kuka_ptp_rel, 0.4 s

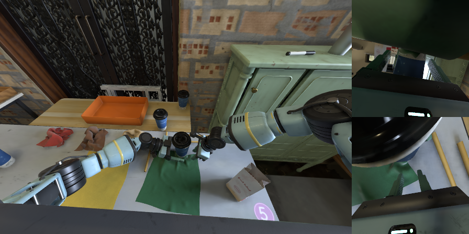R joints 113 20 -137 94 93 -22 -8, 476 -79 27, 9 36 -93, 98 -22 1, 36. L joints 64 25 -73 69 130 -43 86, 489 -11 37, -1 -93 -37, 100 -1 0, 100. Torso joints 460. Base. Head 3 45. Camera 162 4 629, 71 4 -71, 5 -100 0

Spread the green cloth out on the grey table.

L: GRIP(86.3)
